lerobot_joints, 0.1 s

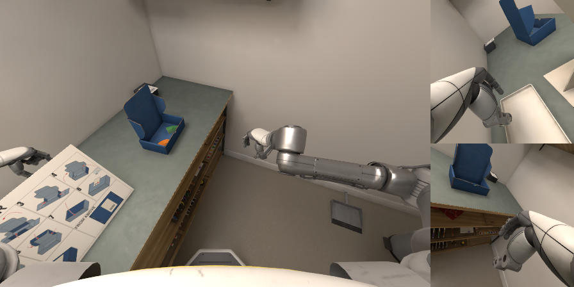R joints 37 58 -64 130 21 -62 60, 548 -154 151, 8 4 -100, 90 43 9, 51, tips 13 17 134, 25 84 135, 7 85 135, -11 43 71. L joints 58 98 -120 80 29 28 62, 468 714 129, 2 0 -100, -96 28 -2, 32, tips 13 -18 134, 16 -84 135, 7 -47 80, -11 -44 72. Torso joints 868. Base. Head 0 50. Camera 132 2 702, 63 0 -77, 0 -100 0
{"right_j1.pos": 37.2, "right_j2.pos": 58.2, "right_j3.pos": -63.9, "right_j4.pos": 130.3, "right_j5.pos": 20.8, "right_j6.pos": -61.8, "right_j7.pos": 60.4, "right_grip.pos": 49, "right_thumb_x.pos": 13.1, "right_thumb_y.pos": 17.2, "right_thumb_z.pos": 133.9, "right_index_x.pos": 25.4, "right_index_y.pos": 84.1, "right_index_z.pos": 135.4, "right_middle_x.pos": 7.0, "right_middle_y.pos": 85.0, "right_middle_z.pos": 135.1, "right_ring_x.pos": -10.8, "right_ring_y.pos": 43.4, "right_ring_z.pos": 71.3, "left_j1.pos": 57.7, "left_j2.pos": 98.2, "left_j3.pos": -120.2, "left_j4.pos": 79.6, "left_j5.pos": 28.9, "left_j6.pos": 28.4, "left_j7.pos": 61.6, "left_grip.pos": 30, "left_thumb_x.pos": 13.2, "left_thumb_y.pos": -17.7, "left_thumb_z.pos": 134.1, "left_index_x.pos": 16.4, "left_index_y.pos": -83.9, "left_index_z.pos": 135.4, "left_middle_x.pos": 7.0, "left_middle_y.pos": -47.1, "left_middle_z.pos": 79.9, "left_ring_x.pos": -10.8, "left_ring_y.pos": -43.6, "left_ring_z.pos": 71.6, "t1.pos": 868.1, "forward.pos": 0.0, "left.pos": 0.0, "turn_left.pos": 0.0, "pan.pos": 0.0, "tilt.pos": 50.4}

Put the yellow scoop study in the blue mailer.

{"right_j1.pos": 37.2, "right_j2.pos": 58.2, "right_j3.pos": -63.9, "right_j4.pos": 130.3, "right_j5.pos": 20.8, "right_j6.pos": -61.8, "right_j7.pos": 60.4, "right_grip.pos": 50, "right_thumb_x.pos": 12.6, "right_thumb_y.pos": 17.1, "right_thumb_z.pos": 133.8, "right_index_x.pos": 25.1, "right_index_y.pos": 84.4, "right_index_z.pos": 135.4, "right_middle_x.pos": 6.9, "right_middle_y.pos": 85.1, "right_middle_z.pos": 135.1, "right_ring_x.pos": -10.8, "right_ring_y.pos": 43.4, "right_ring_z.pos": 71.4, "left_j1.pos": 52.2, "left_j2.pos": 100.3, "left_j3.pos": -119.9, "left_j4.pos": 78.1, "left_j5.pos": 31.4, "left_j6.pos": 34.5, "left_j7.pos": 56.2, "left_grip.pos": 30, "left_thumb_x.pos": 12.7, "left_thumb_y.pos": -17.7, "left_thumb_z.pos": 134.0, "left_index_x.pos": 16.1, "left_index_y.pos": -83.9, "left_index_z.pos": 135.5, "left_middle_x.pos": 7.1, "left_middle_y.pos": -47.4, "left_middle_z.pos": 79.1, "left_ring_x.pos": -10.8, "left_ring_y.pos": -43.7, "left_ring_z.pos": 71.6, "t1.pos": 868.1, "forward.pos": 0.0, "left.pos": 0.1, "turn_left.pos": 0.0, "pan.pos": 0.0, "tilt.pos": 50.4}
